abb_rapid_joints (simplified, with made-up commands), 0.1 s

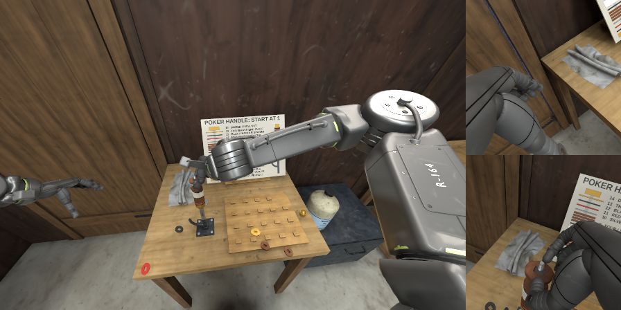R joints 111 32 -105 126 56 -61 124, 464 27 278, 4 49 -87, 100 -9 -1, 12, tips 14 21 91, 15 55 91, 5 37 56, -9 35 50, -18 34 45. L joints 109 78 -118 94 117 -44 -6, 521 371 202, -9 -33 -94, -97 26 0, 81, tips 13 10 103, 18 -89 104, 3 -90 105, -11 -90 102, -24 -88 86. Torso joints 718. Base. Camera 138 -16 620, 76 -16 -62, -21 -98 0
T_ROB_R: MoveAbsJ [110.5,31.8,-105.1,126.0,55.6,-60.9,123.8], v10, fine, tool0;
T_ROB_R: g_MoveTo 11.8;
T_ROB_R: Set_thumb [14.2,21.3,90.9];
T_ROB_R: Set_index [14.5,54.8,91.3];
T_ROB_R: Set_middle [5.2,36.7,55.9];
T_ROB_R: Set_ring [-8.8,34.9,49.8];
T_ROB_R: Set_little [-18.5,33.5,45.4];
T_ROB_L: MoveAbsJ [108.9,78.2,-118.2,93.6,116.7,-44.0,-5.7], v10, fine, tool0;
T_ROB_L: g_MoveTo 80.6;
T_ROB_L: Set_thumb [12.6,10.3,103.3];
T_ROB_L: Set_index [17.7,-89.1,104.2];
T_ROB_L: Set_middle [3.4,-89.5,105.2];
T_ROB_L: Set_ring [-10.5,-90.1,102.1];
T_ROB_L: Set_little [-23.7,-87.9,85.7];
Set_torso [718.2];
Set_base [0.0,0.0,0.0];

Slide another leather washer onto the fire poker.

T_ROB_R: MoveAbsJ [107.7,31.4,-106.5,126.3,51.2,-60.9,125.7], v150, fine, tool0;
T_ROB_R: g_MoveTo 9.3;
T_ROB_R: Set_thumb [13.4,22.6,90.0];
T_ROB_R: Set_index [14.8,51.8,90.0];
T_ROB_R: Set_middle [5.2,37.2,55.4];
T_ROB_R: Set_ring [-8.9,35.0,49.3];
T_ROB_R: Set_little [-17.8,33.7,45.0];
Set_base [0.0,0.2,0.0];
